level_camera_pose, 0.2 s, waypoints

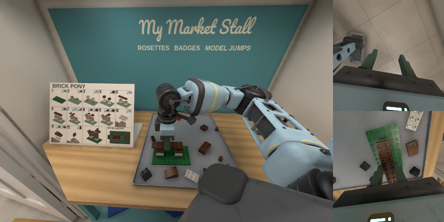R 4 349 322, 0 100 0, -2 0 -100, 31. L -92 1025 -413, 23 95 -22, -71 0 -70, 60. Base. Head -45 31. Camera 1286, 0 52 86, 100 0 0
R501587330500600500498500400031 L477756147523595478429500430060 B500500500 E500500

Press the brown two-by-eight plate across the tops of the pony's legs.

R501588330500600500498500400000
